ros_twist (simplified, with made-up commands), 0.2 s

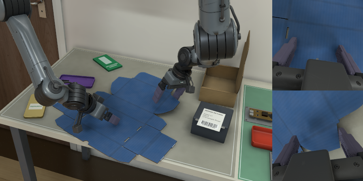R 303 -142 844, -2 33 -94, 80 -56 -21, 94. L 127 32 821, 63 -17 -76, -26 -97 0, 94. Base. Camera -644 -406 1540, 76 32 -57, 40 -91 3

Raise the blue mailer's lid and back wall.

right_twist: {linear: {x: -0.028, y: 0.007, z: 0.140}, angular: {x: 0.14, y: -0.17, z: -0.08}}
right_gripper: {position: 0.094}
left_twist: {linear: {x: 0.000, y: 0.000, z: 0.000}, angular: {x: 0.00, y: 0.00, z: 0.00}}
left_gripper: {position: 0.094}
cmd_vel: {linear: {x: 0.000, y: 0.000}, angular: {z: 0.00}}
